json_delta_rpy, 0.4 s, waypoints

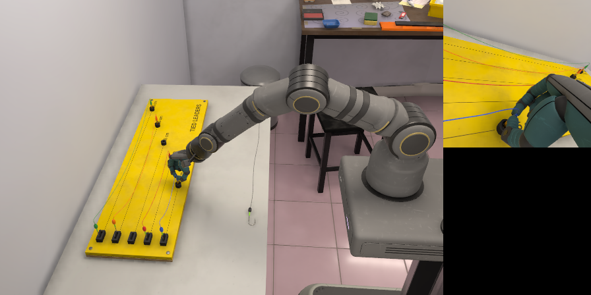R 638 -88 50, 18 19 -96, 74 -67 1, 0, tips 15 29 90, 16 44 91, 6 37 53. Base. Camera 376 853 935, 10 -77 -63, -99 -10 -4

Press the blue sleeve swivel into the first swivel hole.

{"arm": {"position": {"x": -0.6, "y": -0.1, "z": 4.1}, "rotation": {"roll": 0.5, "pitch": 0.8, "yaw": 0.0}, "grip": 0.02, "thumb": {"thumb_x": 0.0, "thumb_y": -2.6, "thumb_z": 0.1}, "index": {"index_x": 0.0, "index_y": 2.7, "index_z": 0.1}, "middle": {"middle_x": 0.0, "middle_y": -1.0, "middle_z": 0.0}}, "base": {"forward": -0.4, "left": -0.1, "turn_left": 0.0}}
